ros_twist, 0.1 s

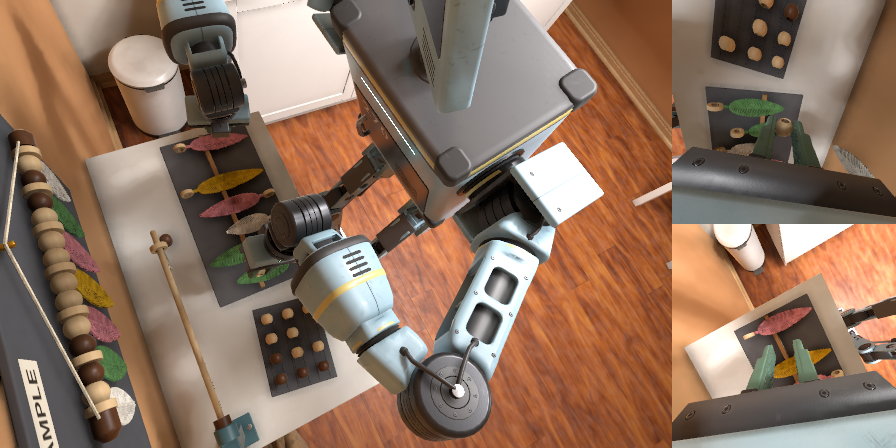R 373 -221 148, -7 -29 -95, -94 33 -3, 26. L 439 89 137, 30 -3 -95, 94 -17 30, 23. Base. Camera 549 265 919, -34 -22 -92, -84 51 19

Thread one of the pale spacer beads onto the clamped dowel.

right_twist: {linear: {x: -0.117, y: 0.043, z: -0.071}, angular: {x: 0.25, y: -0.10, z: -1.89}}
right_gripper: {position: 0.026}
left_twist: {linear: {x: 0.087, y: -0.211, z: 0.103}, angular: {x: -0.09, y: -0.48, z: 0.13}}
left_gripper: {position: 0.000}
cmd_vel: {linear: {x: 0.000, y: 0.000}, angular: {z: 0.00}}
